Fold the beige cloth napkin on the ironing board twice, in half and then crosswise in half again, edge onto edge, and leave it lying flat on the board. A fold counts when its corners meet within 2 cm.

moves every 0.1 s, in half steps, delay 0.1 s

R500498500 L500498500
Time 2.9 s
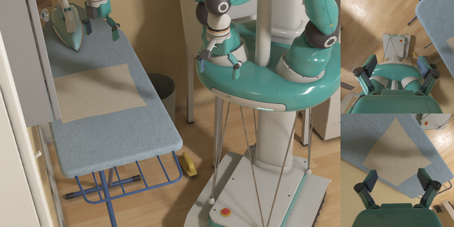C537 R428733668500600500589500455096e485658710 L521731599500600500411500545096e587660626

R500502502 L500502500
R500516502e500518500 L500516502e500518500
R500532500e500536500 L502532502e500536500
R502544500e500544500 L502544500e500544500
R500550500e498542500 L500550500e500542498
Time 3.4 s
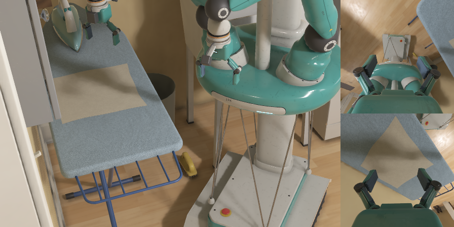C537 R428739668500600500589500455096e485662710 L521736599500600500411500545096e587664626

R500544502e500540500 L500544502e500540500
R500538502e500540500 L500536500e500540500
R500534502e500540500 L500534500e500540500
R500532500e502540500 L500532500e500540500
R500522500e502538502 L500524502e502538502
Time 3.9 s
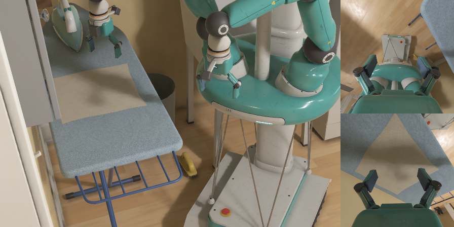C537 R428752668500600500589500455096e485676709 L521749598500600500411500545096e587678626

hold
hold
hold
L500500500
hold
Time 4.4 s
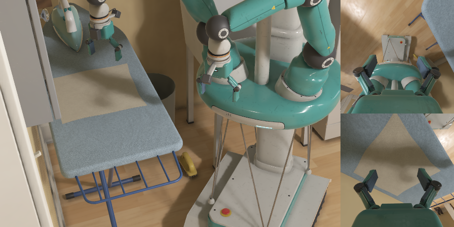C537 R428753668500600500589500455096e485678710 L521751599500600500411500545096e587680626

R500500498500496500500
R496504484500484500500
R492508471500474500500
R492510467500468500500
R492510467500468500500
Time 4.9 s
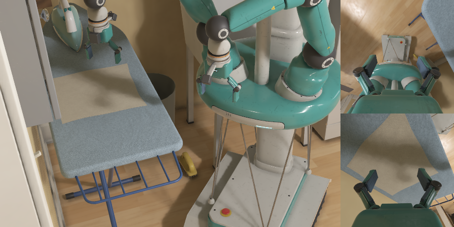C537 R427755663500600500596500471096e482680706 L521751598500600500411500545096e587680626

R492510467500468500500
R492510467500468500500
R492510467498468500500
R492508467498466500500
R492508469500466500500
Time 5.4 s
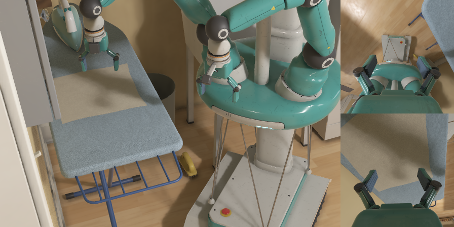C537 R424758654500600500600500502096e477683700 L521751599500600500411500545096e587680626

R492510469500468500500
R492510467498468500500
R492508469498472500500
R496504482500484500500
hold
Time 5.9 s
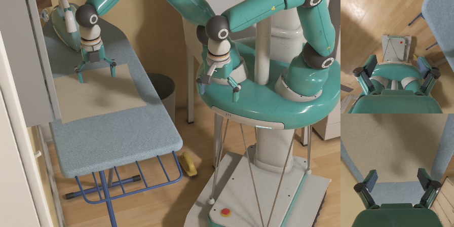C537 R422761646500600500596500527096e473686695 L521751599500600500411500545096e587680626

hold
hold
hold
hold
R500494502
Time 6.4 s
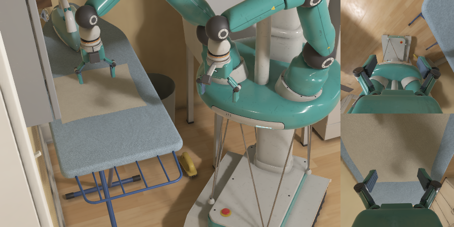C537 R422761646500600500596500527096e473686694 L521751599500600500411500545096e587680626

hold
hold
hold
R502526502
R504554503500498500500
